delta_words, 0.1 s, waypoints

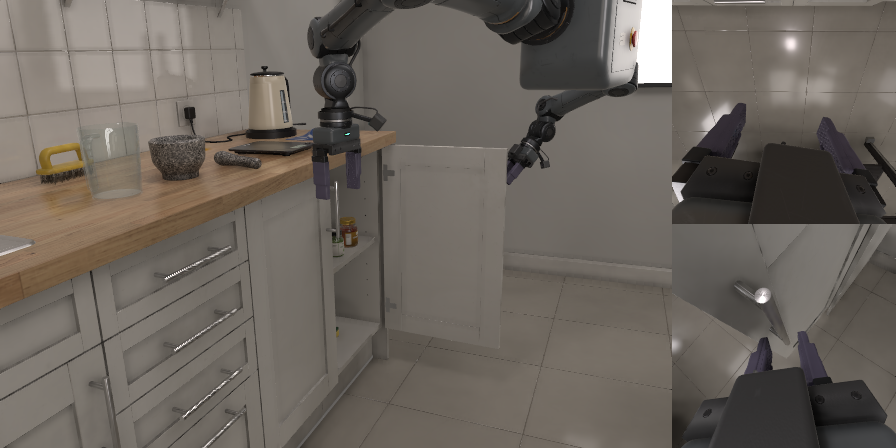R 554 419 1940, -65 72 -24, -34 0 94, 36. L -5 251 1139, 0 100 0, 59 0 81, 94. Base. Camera 1004, -1 28 96, 100 4 0

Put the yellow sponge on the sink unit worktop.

R right 42 up 7 away 6 open 7 L right 0 B500500501
